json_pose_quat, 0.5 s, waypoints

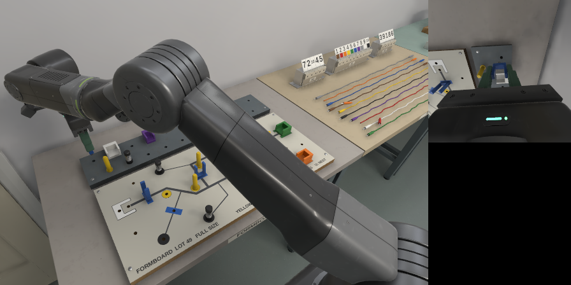R 735 301 79, 0 0 -100, 100 3 0, 31. Base. Camera 100 306 591, 60 -41 -69, -55 -83 2
{"arm": {"position": [0.735, 0.301, 0.079], "rotation": [0.000, -0.697, -0.718, -0.002], "gripper": 0.031}, "base": [0.000, 0.000, 0.000]}

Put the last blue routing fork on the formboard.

{"arm": {"position": [0.634, 0.259, 0.128], "rotation": [-0.002, -0.594, -0.804, 0.001], "gripper": 0.000}}
